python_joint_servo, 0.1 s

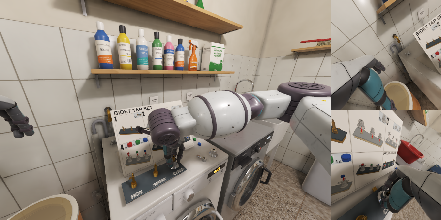R joints 146 53 -106 133 72 -108 132, 605 -240 63, 0 0 -100, 55 -83 0, 22, tips 21 35 153, 31 77 155, 6 77 154. L joints 133 60 -64 124 -102 98 -119, 642 223 262, 0 0 -100, -100 0 0, 119, tips 22 14 152, 30 -130 154, 6 -130 154. Torso joints 287. Base. Head -25 18. Camera 260 -39 430, 86 -40 -31, -42 -91 0
right.servo_j([2.546, 0.931, -1.857, 2.326, 1.249, -1.877, 2.296])
right.gripper.move(0.022)
right.move_thumb(0.021, 0.035, 0.153)
right.move_index(0.031, 0.077, 0.155)
right.move_middle(0.006, 0.077, 0.154)
left.servo_j([2.328, 1.044, -1.123, 2.173, -1.781, 1.707, -2.083])
left.gripper.move(0.119)
left.move_thumb(0.022, 0.014, 0.152)
left.move_index(0.030, -0.130, 0.154)
left.move_middle(0.006, -0.130, 0.154)
torso.move(0.287)
base.move(0.000, 0.000, 0.000)
head.move(-0.437, 0.320)

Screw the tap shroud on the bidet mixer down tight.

right.servo_j([2.546, 0.949, -1.857, 2.338, 1.217, -1.846, 2.227])
right.gripper.move(0.023)
right.move_thumb(0.021, 0.034, 0.153)
right.move_index(0.031, 0.078, 0.155)
right.move_middle(0.006, 0.078, 0.154)
